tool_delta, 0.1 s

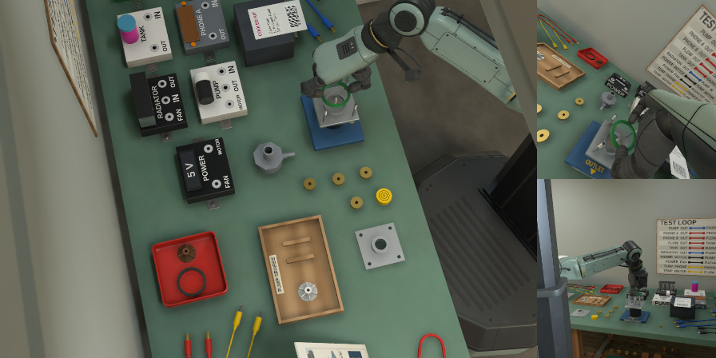R 146 1466 736, 0 100 -1, -98 0 -18, 30, tips 22 22 131, 21 90 132, 8 53 78, -14 51 69. Base. Camera 1591, 1 94 35, 100 -1 0

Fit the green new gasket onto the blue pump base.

R501500521500499500485t499503500i500496499m500500501r500500500 B500500500
